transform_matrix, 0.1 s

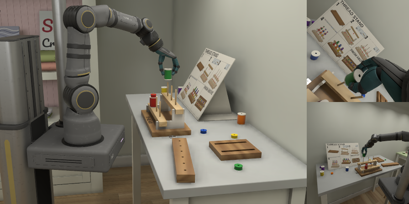R 336 318 203, 1 0 -100, 96 29 1, 28, tips 12 19 104, 20 60 105, 5 59 105. Base. Camera 455 -1139 465, -12 96 -26, 99 12 0
matrix: -0.285 0.958 0.006 0.336 0.958 0.285 -0.001 0.318 -0.003 0.005 -1.000 0.203; gripper: 0.028; thumb: 0.012 0.019 0.104; index: 0.020 0.060 0.105; middle: 0.005 0.059 0.105
base: 0.000 0.000 0.000

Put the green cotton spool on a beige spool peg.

matrix: -0.285 0.959 0.002 0.335 0.959 0.285 0.000 0.319 0.000 0.002 -1.000 0.199; gripper: 0.013; thumb: 0.013 0.026 0.103; index: 0.019 0.057 0.105; middle: 0.005 0.057 0.104
